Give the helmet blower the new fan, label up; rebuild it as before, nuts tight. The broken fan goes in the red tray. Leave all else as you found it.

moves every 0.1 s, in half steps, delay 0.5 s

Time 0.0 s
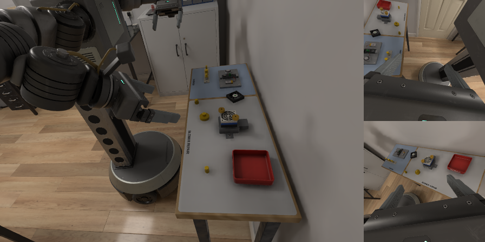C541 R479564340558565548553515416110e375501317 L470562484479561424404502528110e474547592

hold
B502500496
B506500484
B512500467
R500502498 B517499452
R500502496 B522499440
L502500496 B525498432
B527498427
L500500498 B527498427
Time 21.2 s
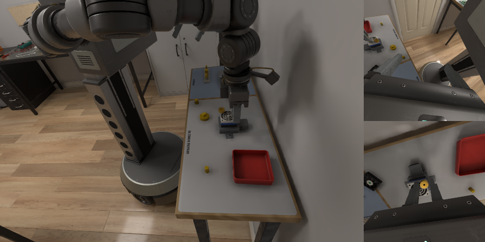C541 R525601361500600500480500402026e471512340 L492562440448561441426502567110e543547536

R500500500500618500500e500500500
R500500498500618500500e500498500
R500500500500618500500e500500500
R500500500500618500500e500500500
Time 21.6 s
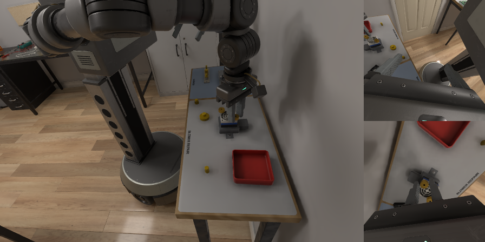C541 R525601361500600500414500449026e471511341 L492562440448561441426502567110e543547536

R500500500500616500500e500502500
R500500500500618500500e500496502
R498500500500618500500
R498500500502618500500e500498500
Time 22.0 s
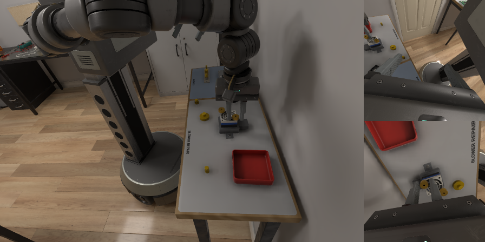C541 R525601361500600500405500530026e471511341 L492562440448561441426502567110e543547536

R500500500502616500500
R500500500500616500500
R500500500500610500500e500520494
R500500500500570500500
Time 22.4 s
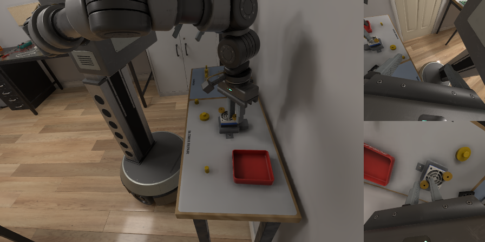C541 R525601361500600500459500591026e471511341 L492562440448561441426502567110e543547536

hold
R498500500500504500500
R498500500500500500474
hold
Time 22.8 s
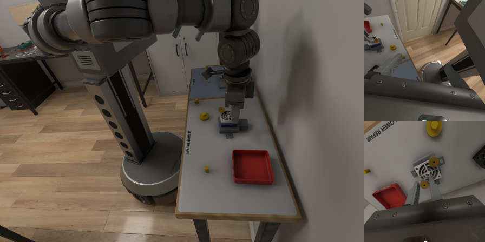C541 R525601361500600500540500592026e471513340 L492562441448561441426502567110e543547536

R500500500
hold
hold
hold
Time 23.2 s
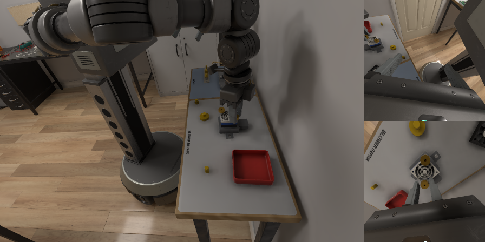C541 R525601361500600500558500581026e471514340 L492562441448561441426502567110e543547536

R500500500500454500500
R500498500500406500500
R500498500500384500500e500470510
R500498500500384500500
R500498500500384500500
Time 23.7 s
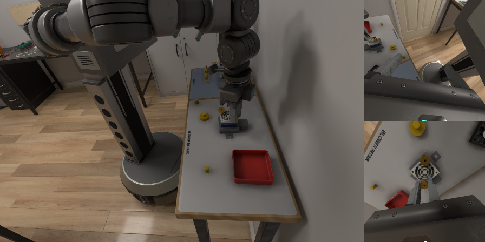C541 R525601361500600500558500581018e471515339 L492562441448561441426502567110e543547536

R500496500500386500500
R500496500500382500500
R500496500500382500500e501470514
R500494500500382500500e500478510
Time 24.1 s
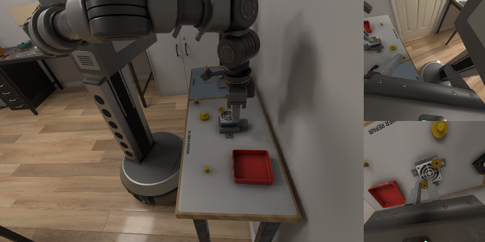C541 R525601361500600500509500600018e471512341 L492562440448561441426502567110e543547535

R498494502500384500500
R498494502500382500500e498496500
R498494502500382500500e498500498
R498494502500382500500
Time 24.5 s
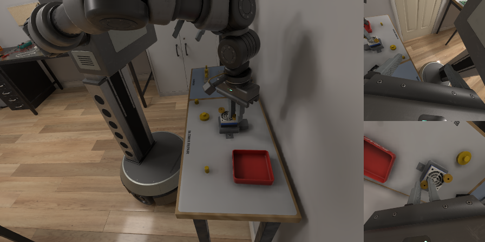C541 R525601361500600500433500574018e471507342 L492562440448561441426502567110e543547535

R498494502500382500500e500500500
R498494502500384500500
R498494502500382500500e496498496
R498494502500382500500e498502496
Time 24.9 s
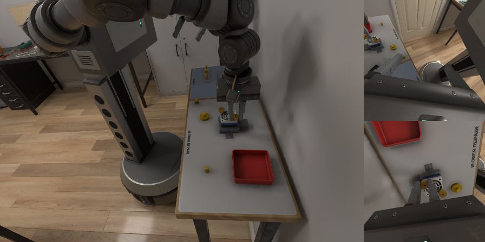C541 R525601361500600500400500500018e471504344 L492562440448561441426502567110e543547536

R496494500500384500500
R496494500500384500500e498498498
R496494500500384500500
R496494500500382500500e498500496
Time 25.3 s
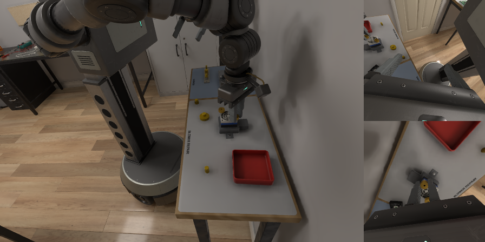C541 R526601361500600500433500425018e472504344 L492562440448561441426502567110e543547536

R496494500500384500500e498502496
R498494500500382500500
R498494500500382500500e498498498
R498496498500384500500
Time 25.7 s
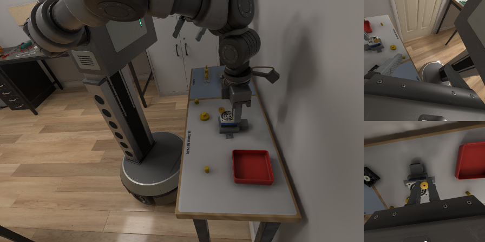C541 R526601361500600500510500401018e472504344 L493562440448561441426502567110e543547536

R498496498500384500500
R498496498500384500500
R498496498500392500500
R498496498500428500500
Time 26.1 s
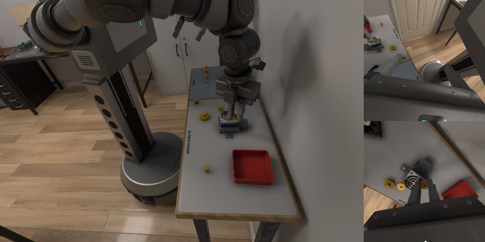C541 R526601361500600500581500442018e472504345 L492562440448561441426502567110e543547536

hold
hold
hold
R500496498500500500510
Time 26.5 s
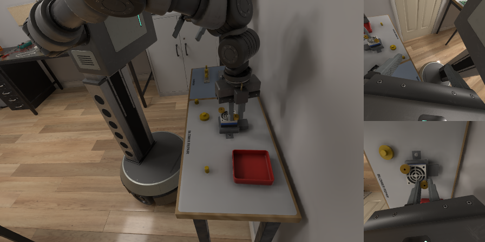C541 R525601361500600500598500521018e472501346 L492562440448561441426502567110e543547536

R500496498500500500508
hold
hold
R500500502500526500500
